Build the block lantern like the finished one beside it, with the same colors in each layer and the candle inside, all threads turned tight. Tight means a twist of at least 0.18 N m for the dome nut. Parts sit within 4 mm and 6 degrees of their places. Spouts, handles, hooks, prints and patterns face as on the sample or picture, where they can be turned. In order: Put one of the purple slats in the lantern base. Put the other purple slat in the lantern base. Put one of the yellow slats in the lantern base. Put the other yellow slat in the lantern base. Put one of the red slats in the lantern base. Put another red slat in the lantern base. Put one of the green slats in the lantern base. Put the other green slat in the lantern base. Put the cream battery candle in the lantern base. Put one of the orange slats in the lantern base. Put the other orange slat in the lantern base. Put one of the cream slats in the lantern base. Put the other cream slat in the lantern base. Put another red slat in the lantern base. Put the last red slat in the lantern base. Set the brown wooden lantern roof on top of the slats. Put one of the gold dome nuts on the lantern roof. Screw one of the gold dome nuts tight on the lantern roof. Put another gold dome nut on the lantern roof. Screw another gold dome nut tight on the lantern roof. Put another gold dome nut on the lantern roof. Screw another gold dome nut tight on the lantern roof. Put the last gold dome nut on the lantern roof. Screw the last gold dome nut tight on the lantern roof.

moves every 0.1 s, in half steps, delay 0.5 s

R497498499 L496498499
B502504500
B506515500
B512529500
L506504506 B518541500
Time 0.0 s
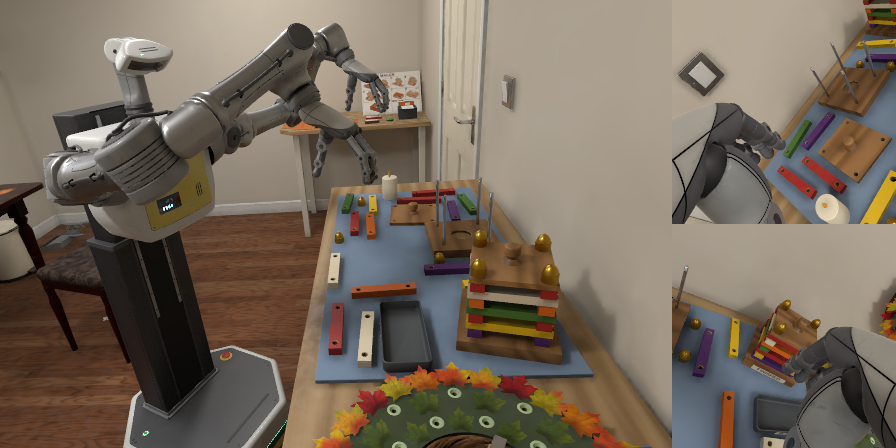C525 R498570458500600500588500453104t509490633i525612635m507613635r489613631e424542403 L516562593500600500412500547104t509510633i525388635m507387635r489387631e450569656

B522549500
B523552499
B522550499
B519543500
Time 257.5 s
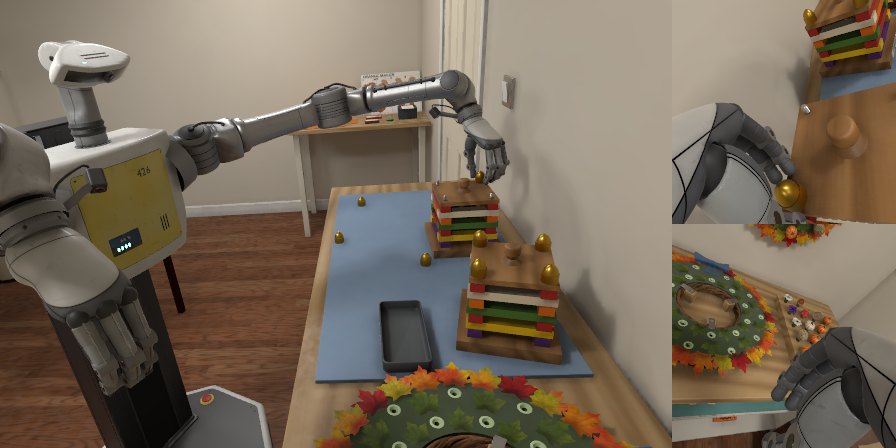C525 R439577335500600500579500439030t515528634i525573635m507574635r489574632e335533322 L586599517500600501444499583036t514476634i525423636m507423636r488422632e489553558

L498498501501398497500i500502500m500501500r500501500
L498496501502398499500t501496500i500505500m500504500r500505500e540502428
L498496501502398499500t501493500i500506500m500508500r500508500
L497496499502410499500t502490500i500506500m500506500
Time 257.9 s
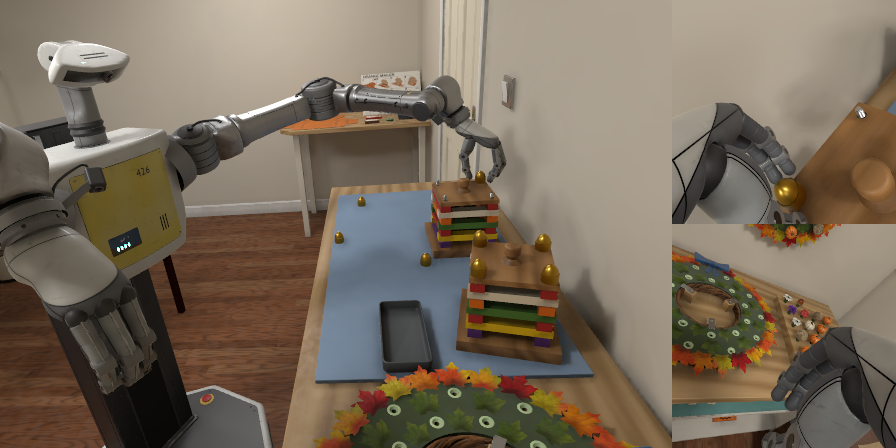C525 R438576335500600500579500439030t515528634i525573635m507574635r489574632e336533322 L586599517499600500402499518036t514476634i525424636m507423636r488422632e484549566

L497498499503432501500t501496500i500506500m500506500r500506500
L496496501503458501500t500501500i500503500m500502500r500505500
L496496501503482501500t500495498i500504498m500502498r500506500
L496498501502510499500t501487496i499507497m500503498
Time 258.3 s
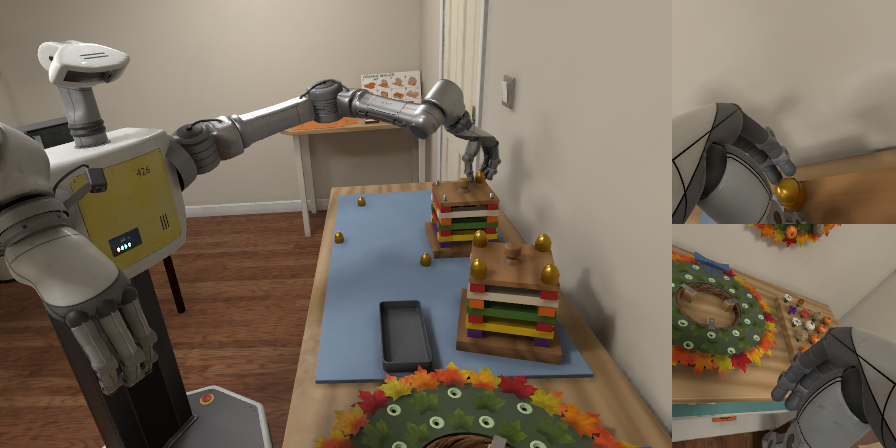C525 R439576335500600500579500439030t515528634i525573635m507574635r489574632e336533322 L586599518500600499411499454033t514475634i525426636m507425636r488424632e488549558

L496498501502536499500t501484495i499510496m500504498
L496496501500566500500t501485496e476488558
L498496501500594500500t501486496m500505499
L498496501498608501500t501486496
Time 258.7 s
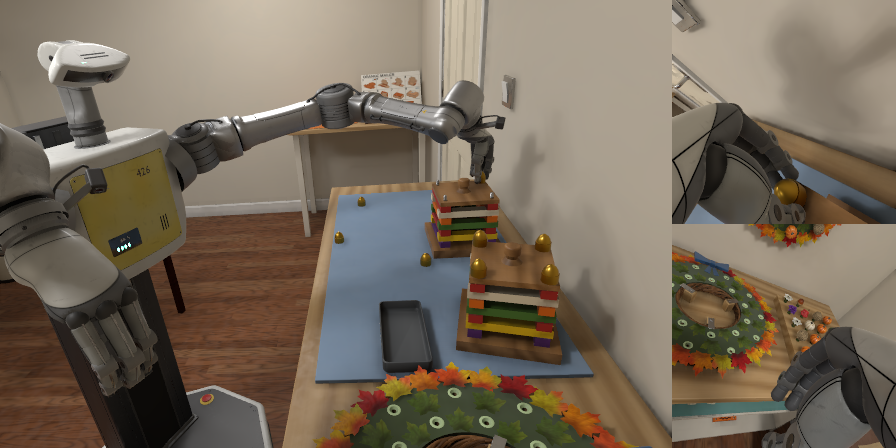C525 R439577335500600500579500439030t515528634i525573635m507574635r489574632e335533322 L586599517500600499447499415022t515469634i525431636m507432636r488434632e495551544

L496496501498612501500t501486496
L497496499497610499500t501486496
L497496499497604499500t500486496e484500525
L497496499497598499500t501486496i498509498m500505498
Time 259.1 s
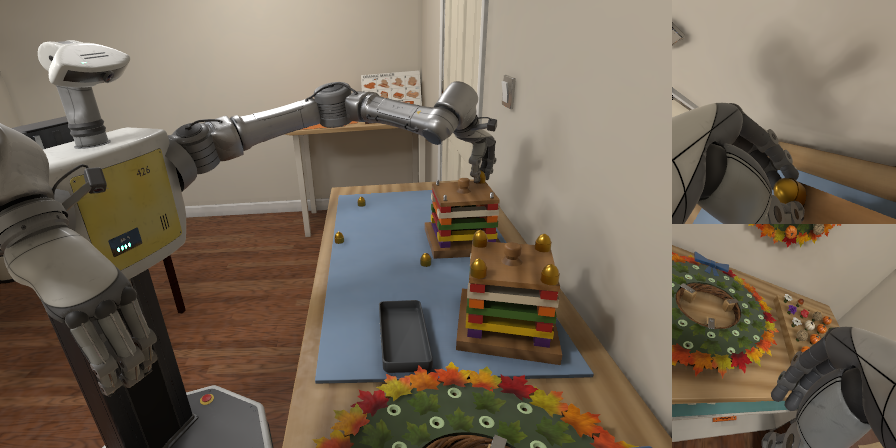C525 R439577335500600500579500439030t515528634i525573635m507574635r489574632e335533322 L586599517500600500427500432019t516467633i525432635m507432635r488437632e492550552

L498496501499596498500t500486496
L497494499500594500500t500486496
L497496499500588500500t500486496
L497496499498578501500t500489497i499507498m500504499
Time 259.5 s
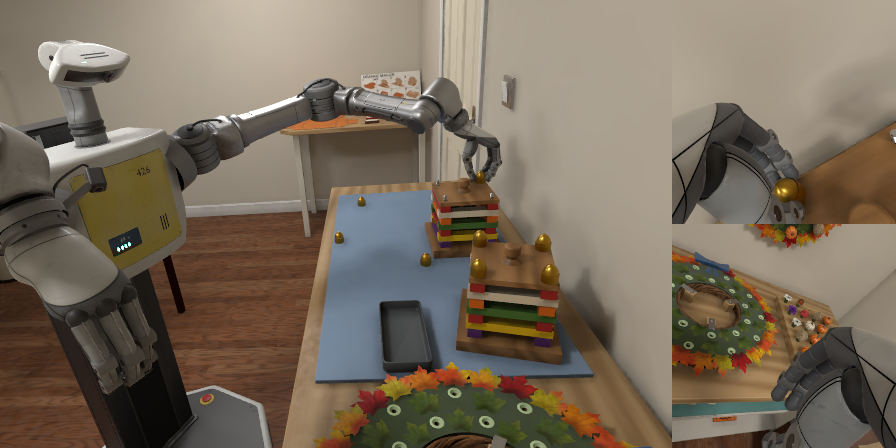C525 R439576335500600500579500439030t515528634i525573635m507574635r489574632e336533322 L586599517499600501400499506018t516467634i525433635m507432635r488437632e484549566

L497496499498552501500t500496499i500502500m500501500
L495496498498526501500t500499500i500499500m500499500
L495496498501510502500t500500499r500499500
L496498499i500498500m500498500r500498500
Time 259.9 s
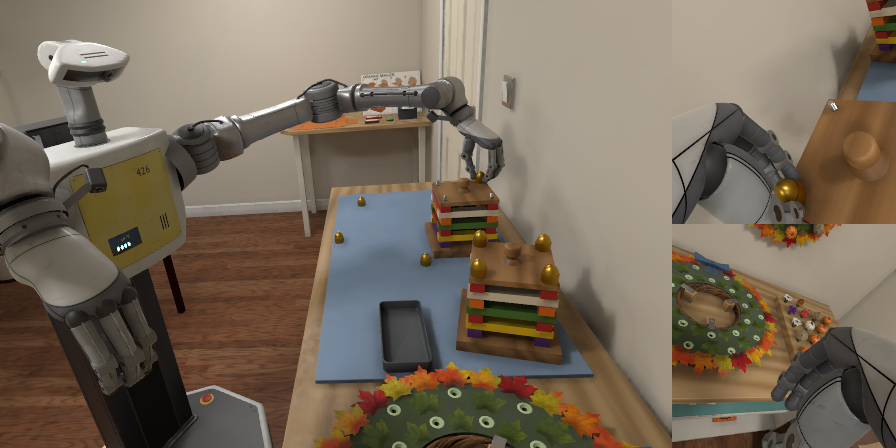C525 R438576335500600500579500439030t515528634i525573635m507574635r489574632e336533322 L586599517500600501429499570019t516467634i525433635m506432635r488437632e486551563

Lt500500499r500498500
Lt500501500i500496500m500497500r500496500
Lt499506501i500493500m500493500r500492500
Lt499507501r500490500
